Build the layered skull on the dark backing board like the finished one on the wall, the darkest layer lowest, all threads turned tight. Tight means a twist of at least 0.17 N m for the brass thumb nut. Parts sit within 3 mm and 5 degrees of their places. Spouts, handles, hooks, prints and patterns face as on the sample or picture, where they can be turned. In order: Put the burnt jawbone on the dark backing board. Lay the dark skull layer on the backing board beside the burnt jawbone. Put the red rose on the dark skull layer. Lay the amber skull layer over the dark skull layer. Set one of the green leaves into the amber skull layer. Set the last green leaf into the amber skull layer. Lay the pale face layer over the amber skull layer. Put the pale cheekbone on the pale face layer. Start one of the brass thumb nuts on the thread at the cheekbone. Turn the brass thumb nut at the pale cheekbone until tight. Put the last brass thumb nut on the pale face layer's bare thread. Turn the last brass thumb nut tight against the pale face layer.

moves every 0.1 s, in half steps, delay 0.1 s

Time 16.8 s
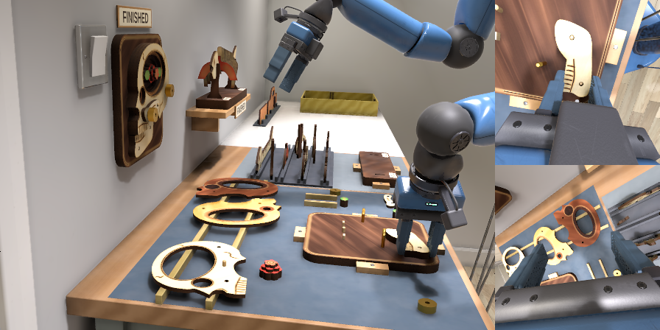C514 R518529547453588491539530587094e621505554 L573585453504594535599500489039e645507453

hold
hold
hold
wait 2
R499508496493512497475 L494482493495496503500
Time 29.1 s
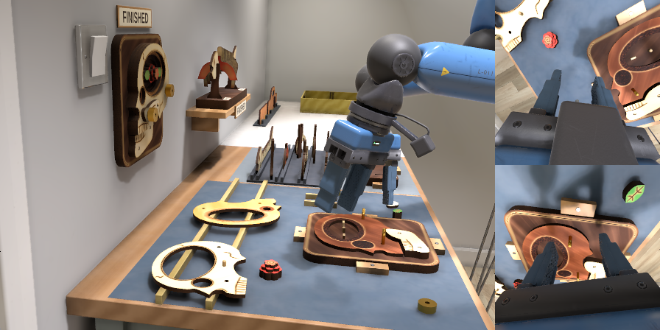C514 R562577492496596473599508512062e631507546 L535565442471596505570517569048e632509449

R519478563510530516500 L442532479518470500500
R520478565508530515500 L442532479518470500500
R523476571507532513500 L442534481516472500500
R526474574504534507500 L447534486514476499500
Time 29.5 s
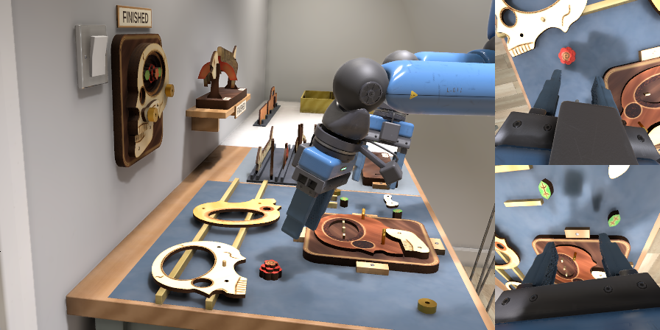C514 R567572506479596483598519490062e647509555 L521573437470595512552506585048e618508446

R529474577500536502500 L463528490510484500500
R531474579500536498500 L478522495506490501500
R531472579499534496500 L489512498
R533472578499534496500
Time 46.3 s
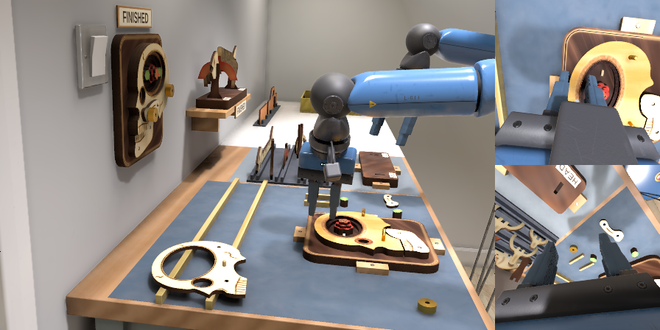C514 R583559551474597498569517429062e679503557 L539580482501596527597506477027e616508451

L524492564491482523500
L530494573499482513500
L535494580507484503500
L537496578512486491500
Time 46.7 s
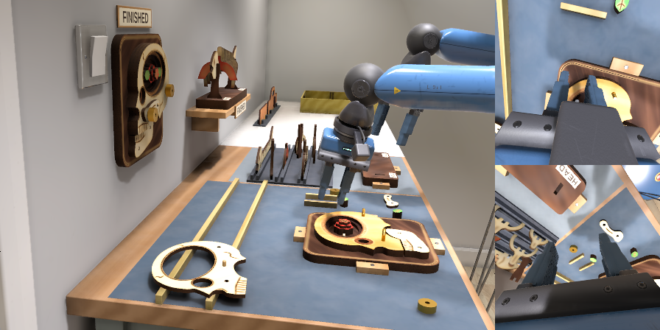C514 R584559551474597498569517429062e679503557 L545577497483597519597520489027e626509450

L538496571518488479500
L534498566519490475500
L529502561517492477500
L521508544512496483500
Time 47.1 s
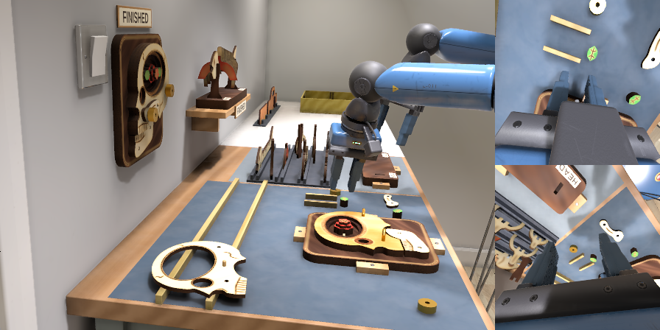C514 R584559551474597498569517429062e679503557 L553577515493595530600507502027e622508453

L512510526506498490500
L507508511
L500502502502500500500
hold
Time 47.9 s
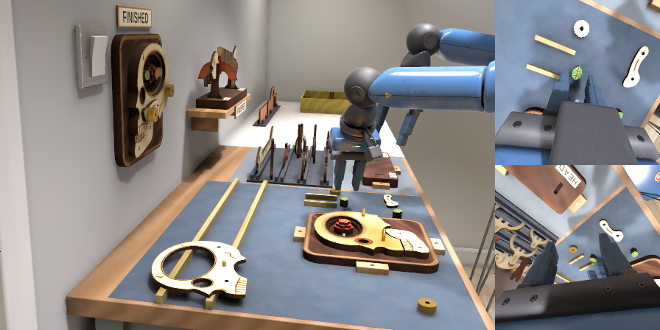C514 R584559551474597498569517429062e679503557 L556579520499594534600500503027e621508455

L500528510
L500528510
L500524508
L499516506
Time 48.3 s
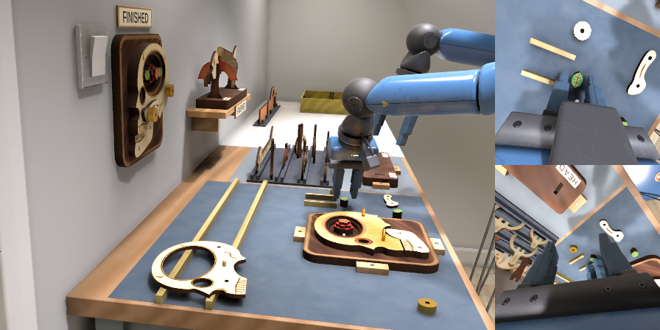C514 R584559551474597498569517429062e679503557 L556585522499594534600500503031e618508457

hold
hold
hold
hold
hold
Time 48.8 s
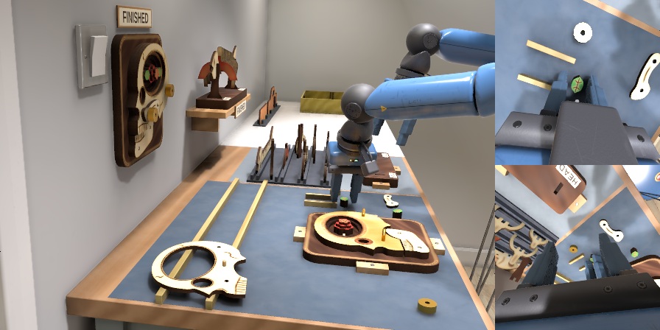C514 R584559551474597498569517429062e679503557 L556587523499594534600500503031e618508457

L500500500500500500481
hold
hold
hold
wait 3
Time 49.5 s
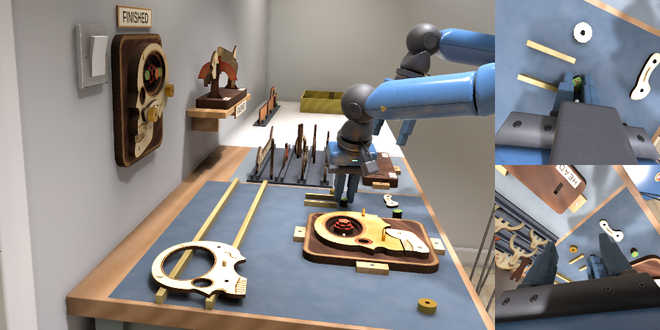C514 R584559551474597498569517429062e679503557 L556587523499594534600500503016e618508457

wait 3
L500486492
L497470480500502500500
L491464455
L487466429500504500500
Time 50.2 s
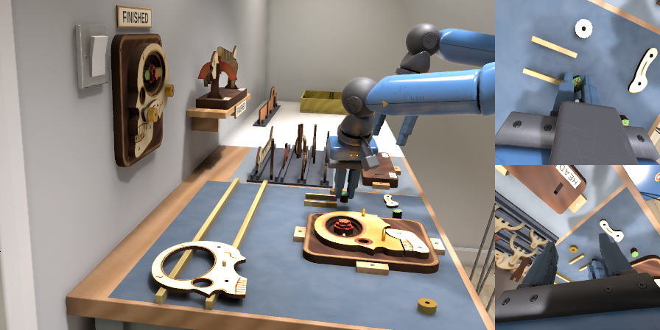C514 R584559551474597498569517429062e679503557 L555582520499594534600500503016e619508456

L486472415500504500500
L485476411500504500500
L485480411500506500500
L485488411
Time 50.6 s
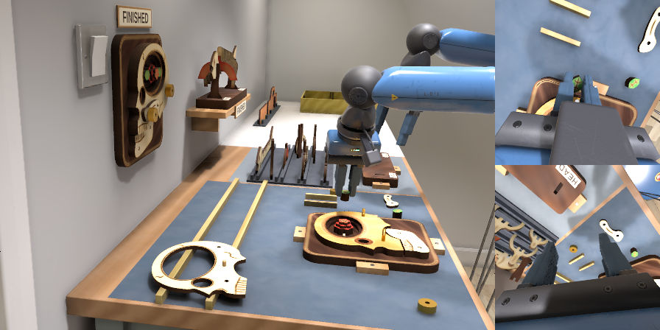C514 R584559551474597498569517429062e679503557 L551576498500594535600500499016e625509450

L485500421498504500500
L489514435
L493522461
L496524484
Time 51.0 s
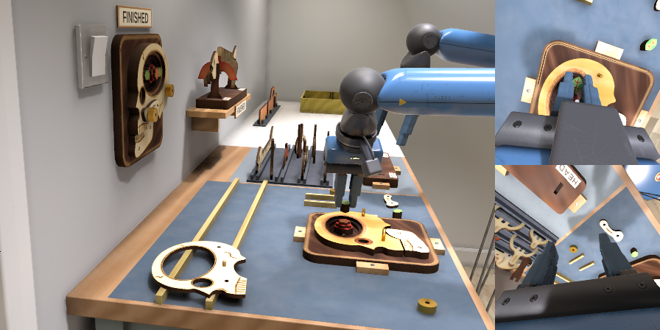C514 R584559551474597498569517429062e679503557 L549577485501594535600500497016e626509449

L499516496
L500504500500502500500
L500500500
hold
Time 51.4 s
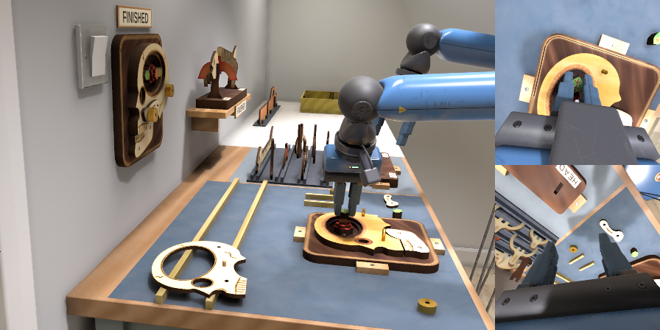C514 R584559551474597498569517429062e679503557 L549580484501594534600500496016e625509449

hold
L500500500
L500504500
L500508500
L500512500
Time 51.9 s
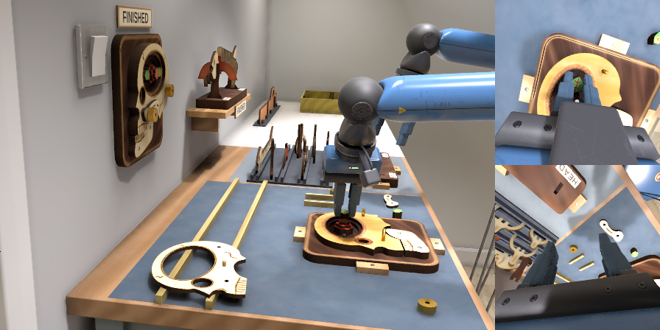C514 R584559551474597498569517429062e679503557 L549580484501594535600500496016e625509449

L500512500
L498510500
L500506500
L500502500
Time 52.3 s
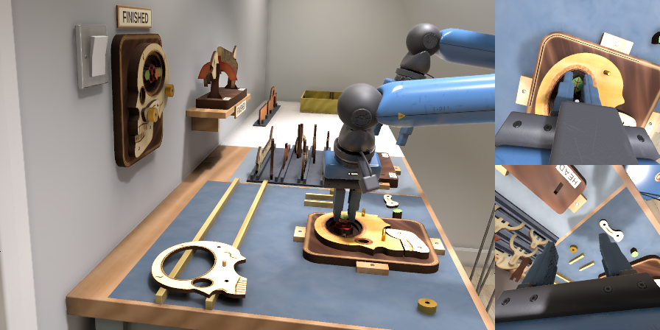C514 R584559551474597498569517429062e679503557 L549583484501594535600500496016e624509450

hold
hold
L500500500500500500510
L500500500500500500508
hold
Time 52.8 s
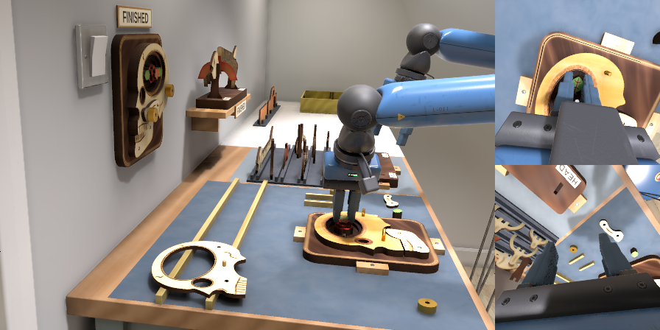C514 R584559551474597498569517429062e679503557 L549583484501594535600500496016e624509450

hold
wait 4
R500506482498500499470 L495484489496496501500
R499514461494500499500 L486468477493490504500
R497524437490498500500 L475466463490482509500
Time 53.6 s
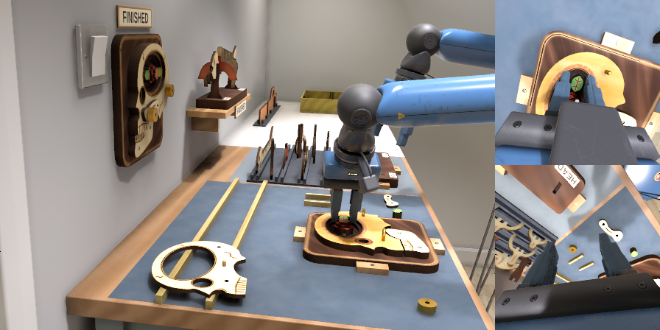C514 R584559549474597498569517429062e678503558 L548582483501594533600500497024e624509449

R497532418487498499500 L465470455484476510500
R497534410487498499500 L460474454482474512500
R496534406485498499500 L458476454483472514500
R496536406484498500500 L458480454485470516500
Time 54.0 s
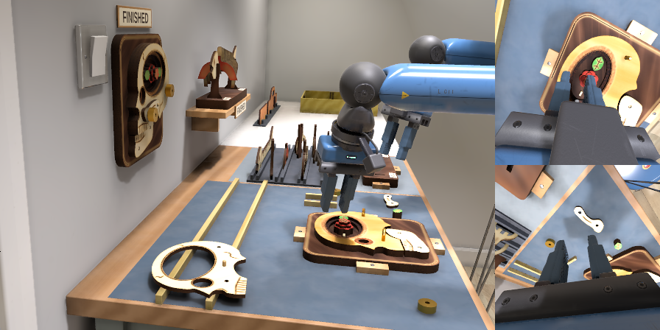C514 R583566533475596490570511429032e673504564 L541575474488597522599509513024e626509449

R497536408485498499500 L456480453487470515500
R497534418487498499500 L455478451489470513500
R495530429487498499500 L455474449493468512500
R495526452 L452474446498466509500
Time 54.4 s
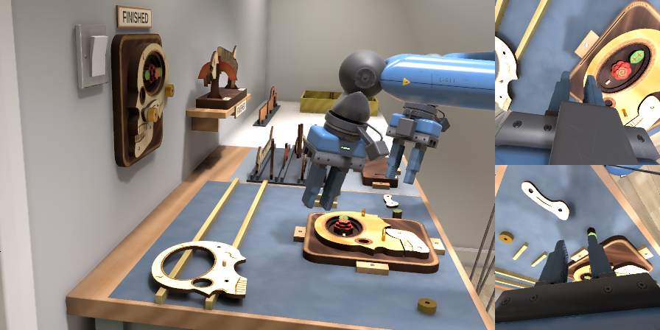C514 R582575511476595479571502429032e662507565 L530569462473596507590523537024e625509449

R495522472496500499500 L450474444501464506500
R497512488 L450474444503464505500
L450472444505466503500
L450472444507466503500
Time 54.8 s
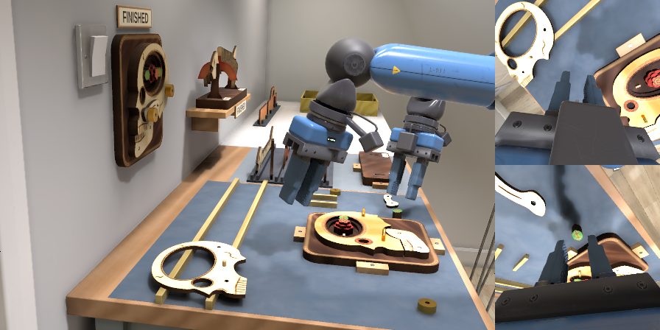C514 R581579506476594476571500429032e660507564 L519564449468595500576526560024e616508448

L450474444507466503500
L450476446507466504500
L453482449507468504500
L464494461505478503500
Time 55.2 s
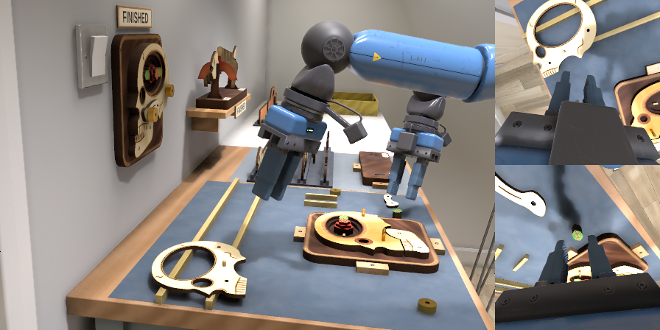C514 R581579506476594476571500429032e660507564 L509559438466594497559524577024e608506447

L476502477502486501500
L487502491
hold
hold
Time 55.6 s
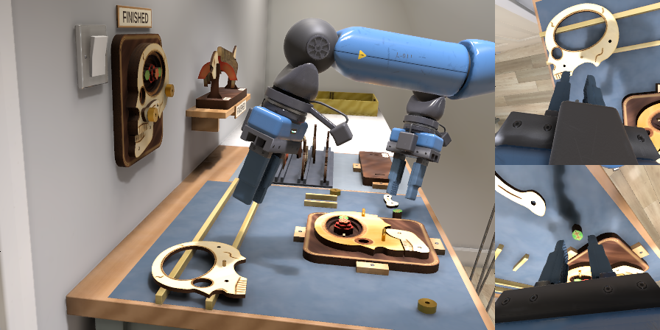C514 R581579506476594476571500429032e660507564 L503558432465594496549522585024e602505445

hold
hold
R497512497
R494524493
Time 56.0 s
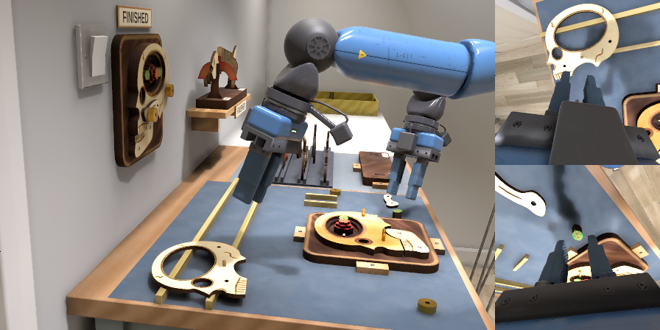C514 R581579506476594476571500429032e660507564 L503558432465594496549522584024e602505445

R492528492
R494526491500498500500
R497522495
R497516497
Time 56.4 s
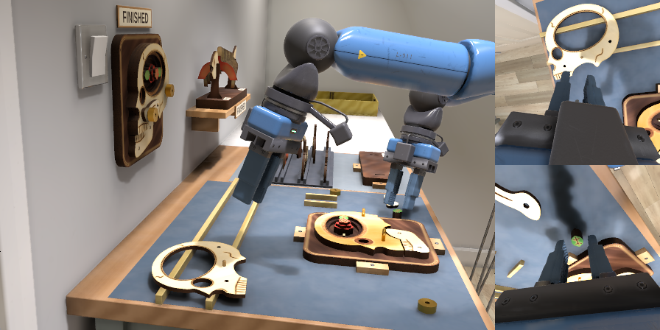C514 R580585504476594476571500430032e657508562 L503558432465594496549522584024e602505445

hold
R500502500
hold
hold
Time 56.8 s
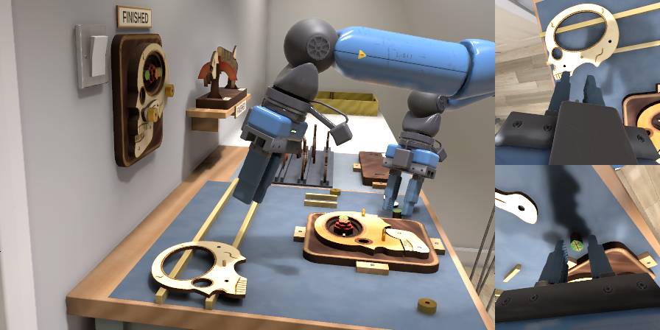C514 R579587504476594476571500430032e656508561 L503558432465594496549522584024e602505445

R500498500500500500481
hold
R500500500
hold
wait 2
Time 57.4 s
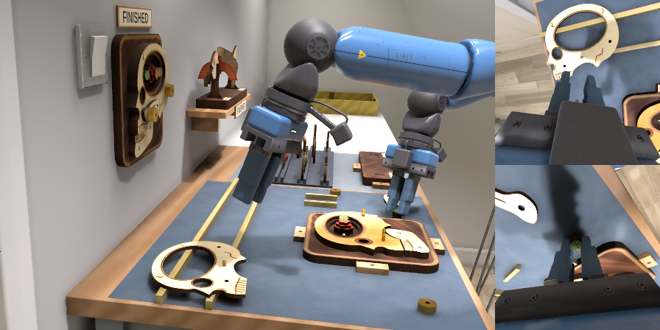C514 R579587504476594476571500430016e656508561 L503558432465594496549522584024e602505445

hold
R500500500500500500496
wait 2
R497478497
R489458488500496500500
R471450466500486500500
R451448442502478500500
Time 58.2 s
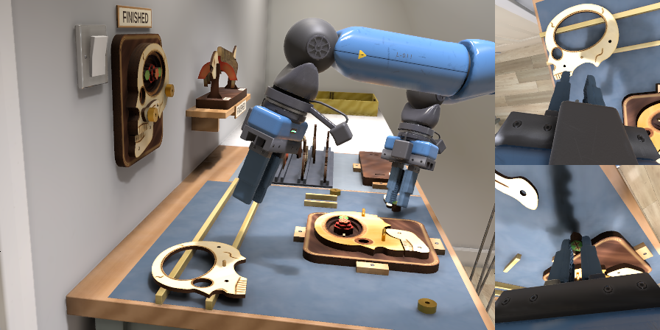C514 R576580500477594474575500433016e654508560 L503558433465594495549522584024e602505445

R438456428502474500500
R434468423500472498500
R432472424500472498500
R432472424500472500500
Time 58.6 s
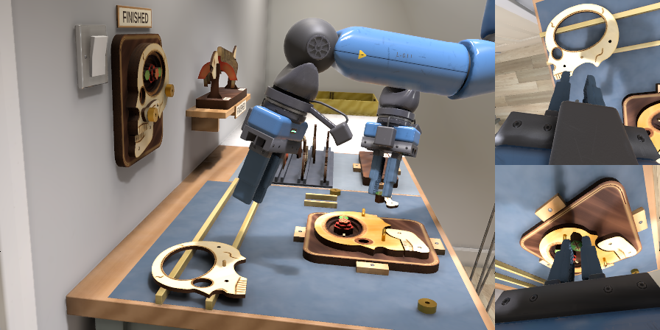C514 R564572486483594471585500448016e641508550 L503558432465594496549522584024e602505445

R434480423500472500500
R437494425498472500500
R447524441498478500500
R464550459498484500500
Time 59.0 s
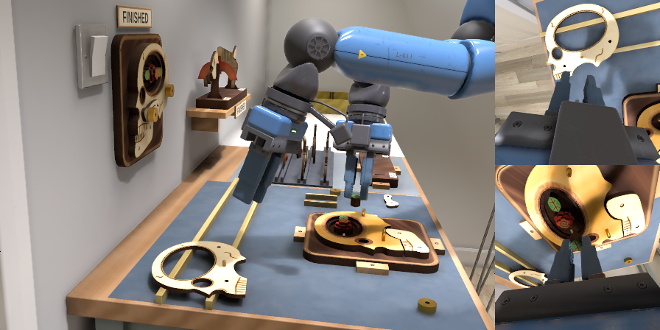C514 R549570469490594468595499467016e621503536 L503558432465594495549522584024e602505445

R481550480499492502500
R495536497
R503520503
R503506503500500500500
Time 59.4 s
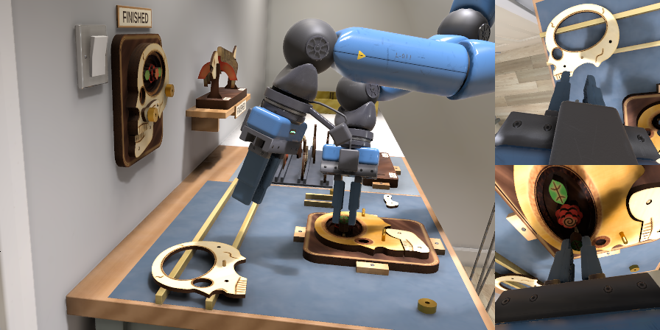C514 R545580465491594467596500473016e612497529 L502558432465594496549522584024e602505445

hold
hold
R500504500
R502506501
